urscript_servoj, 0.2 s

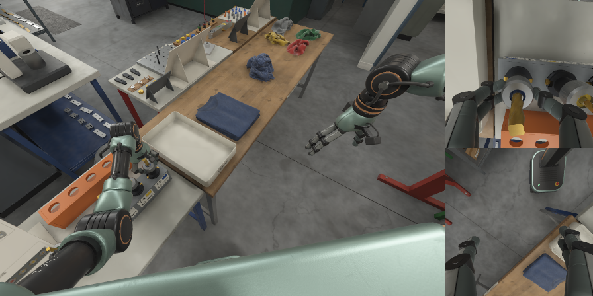R joints -17 116 122 -77 61 123, 394 -397 419, 0 0 -100, 0 100 0, 126, tips 0 -75 146, 12 74 147, -12 74 147. L joints 28 1 65 1 -93 -43, 569 246 161, 1 0 -100, -74 67 -1, 41, tips 0 28 145, 12 -29 146, -12 -29 146. Torso joints 924. Base. Camera 124 -12 875, 56 -9 -82, -16 -99 0
servoj([-0.3030, 2.0273, 2.1354, -1.3458, 1.0722, 2.1488]) # right
rq_move(0) # right
set_thumb([0.000, -0.075, 0.146]) # right
set_index([0.012, 0.074, 0.147]) # right
set_middle([-0.012, 0.074, 0.147]) # right
servoj([0.4970, 0.0202, 1.1387, 0.0225, -1.6288, -0.7472]) # left
rq_move(173) # left
set_thumb([0.000, 0.028, 0.145]) # left
set_index([0.012, -0.029, 0.146]) # left
set_middle([-0.012, -0.029, 0.146]) # left
set_torso([0.924])
set_base([0.000, 0.000, 0.0000])

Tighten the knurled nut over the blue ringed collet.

servoj([-0.3039, 2.0277, 2.1341, -1.3449, 1.0714, 2.1474]) # right
servoj([0.5043, 0.0210, 1.1278, 0.0243, -1.6285, -1.2187]) # left
rq_move(203) # left
set_thumb([0.000, 0.000, 0.134]) # left
set_index([0.012, -0.005, 0.139]) # left
set_middle([-0.012, -0.005, 0.139]) # left
set_base([0.000, 0.000, -0.0002])
